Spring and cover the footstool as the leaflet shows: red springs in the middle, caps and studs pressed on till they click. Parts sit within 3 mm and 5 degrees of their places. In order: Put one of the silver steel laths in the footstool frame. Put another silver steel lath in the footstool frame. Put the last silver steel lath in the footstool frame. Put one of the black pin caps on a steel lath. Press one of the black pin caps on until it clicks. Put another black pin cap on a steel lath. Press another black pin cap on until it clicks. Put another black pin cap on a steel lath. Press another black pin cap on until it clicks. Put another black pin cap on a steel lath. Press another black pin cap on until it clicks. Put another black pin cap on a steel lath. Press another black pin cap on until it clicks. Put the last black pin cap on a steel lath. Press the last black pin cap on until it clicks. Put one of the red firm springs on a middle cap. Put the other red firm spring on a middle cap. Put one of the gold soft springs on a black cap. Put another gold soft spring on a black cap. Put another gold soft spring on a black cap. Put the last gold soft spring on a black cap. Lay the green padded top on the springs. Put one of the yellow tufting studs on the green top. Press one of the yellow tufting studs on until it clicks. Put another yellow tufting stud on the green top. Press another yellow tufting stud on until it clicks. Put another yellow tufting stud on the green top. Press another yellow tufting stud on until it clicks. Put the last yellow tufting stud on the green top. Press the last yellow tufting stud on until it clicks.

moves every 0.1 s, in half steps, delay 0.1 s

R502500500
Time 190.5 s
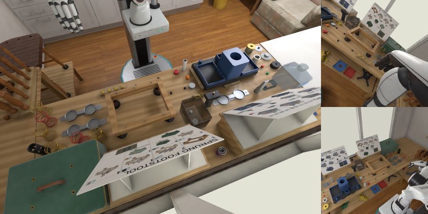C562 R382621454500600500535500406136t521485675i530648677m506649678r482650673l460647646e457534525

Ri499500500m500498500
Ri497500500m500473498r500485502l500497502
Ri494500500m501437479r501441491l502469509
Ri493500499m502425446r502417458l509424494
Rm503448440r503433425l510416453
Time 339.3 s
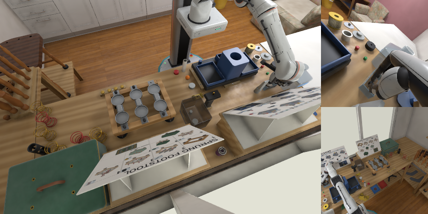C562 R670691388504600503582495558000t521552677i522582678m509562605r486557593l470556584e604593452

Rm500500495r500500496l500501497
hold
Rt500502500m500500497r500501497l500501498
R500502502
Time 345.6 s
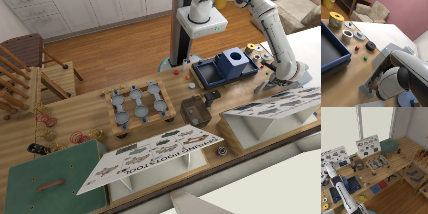C562 R670691388504600503581496559000t521552676i523584678m509562602r486557590l469556582e605594452

R497512504m500500495r500501496l501501497
R495514503l501501497
R495516503i501495499m500500496r500501496l501501497
Rm500500496r500501496l500501497
R495518503
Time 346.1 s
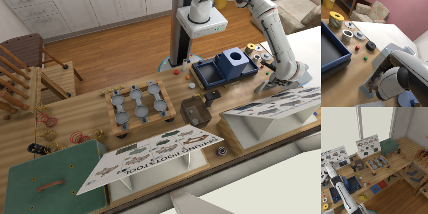C562 R670692389504600502581496559000t521552676i523583678m509562597r486558586l470557578e605594452

hold
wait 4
R495514503m500501498r500501499l501500499
R498508502t500502500i500496499
R498502502t500501500i500497499m499500500
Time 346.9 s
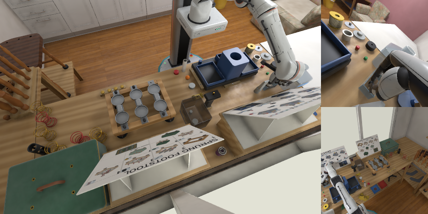C562 R670692388503600502581496559000t522552676i523583678m509563593r486559583l470558575e605594452

R498498502t500501500m500499502r500500501l500499501
R498492502t500501500i500498500m500499503r500499502l500499502
R498486502
R498478502m500500502r499500502l501500502
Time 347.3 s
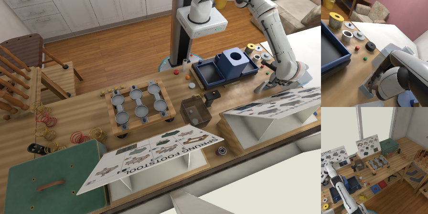C562 R670691388504600503581495559000t522551676i523583678m509562595r486559585l469557577e605594452

R498476502t500501500i500498500m500500502
R498482502t500501500m500500502r500500502l501500502
Rt500500501m499500509r500498508l500498507
Rt500503500i501496500
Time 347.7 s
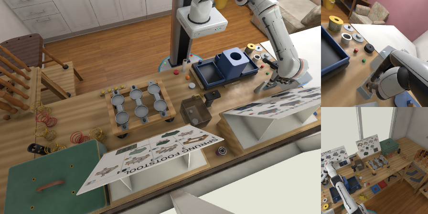C562 R670687389504600503581495559000t522553676i523580678m509562598r486559587l470557579e604592452

Rt500504500
Rt500499500i500499500
R500500502t500494500i499506500
R500502502l501500500
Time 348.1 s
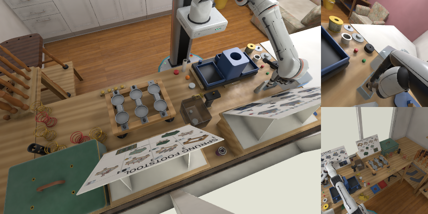C562 R670687388504600503581495559000t522554676i523577678m508562605r486557594l469555585e604592452

R500506502
R498510502
R498512502
R498512502
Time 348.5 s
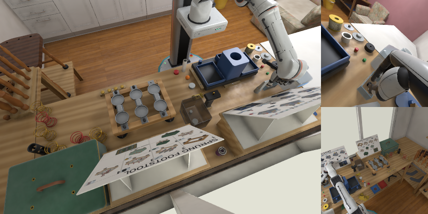C562 R671689389504600503581495559002t522550676i523582678m508562606r486557594l470555585e604593452

R498508502
R498506502i500499500
R500504502t499504500i500495500
R498506502
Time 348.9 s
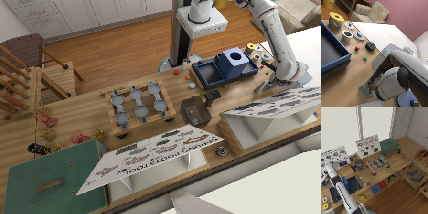C562 R670691389504600503581495559001t522550676i523582678m508562606r486557594l470555585e604594452

R498508502t500502499i500498499m500499499r500500499l500500499
R498510502t501505498i501495497m500499495r500500496l501500496
R498512502
R497514504m500500495r500500496l501501496
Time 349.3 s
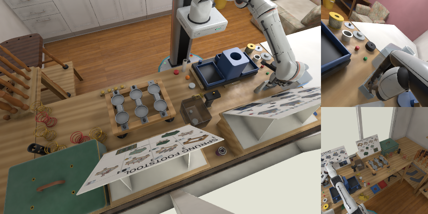C562 R671691388504600503581495559000t522551676i523581678m509562602r486557591l470555582e605594452

R497516504t500504499m500500495r500500496l501501496
R497518504
Rm500500496r500501496l501501497
Rm500500496r500501496l500501497
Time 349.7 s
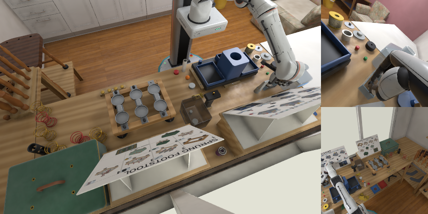C562 R671692389504600502581496558000t522551676i523581678m509562598r486557587l470556578e605594452

hold
Rm500501496r500502498l500501498
hold
hold
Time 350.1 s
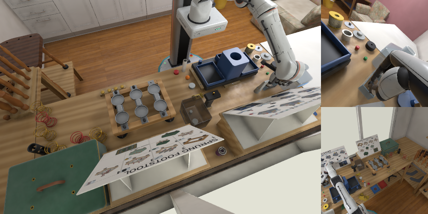C562 R671692389504600502581496558000t522551676i523581678m509563592r486559583l470558575e605594452

Rr499502499
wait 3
R495514503
R496510501
R498508502
R497506504
R497504504
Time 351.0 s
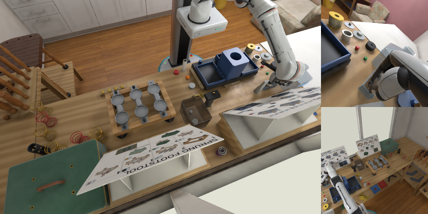C562 R671692389504600502581496559000t522551676i523581678m509563592r486560582l469558574e605594452

hold
R498504502500500500500
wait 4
R498502502
hold
R498500502
hold
hold
R498498502
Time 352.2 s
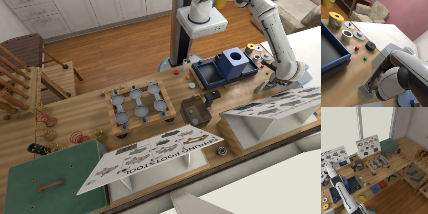C562 R671691389504600503581496559000t522551676i523581677m509563592r486560582l469558574e605594452

R498494502
R498492502
R498490502t500505499i500496499
Ri500498500
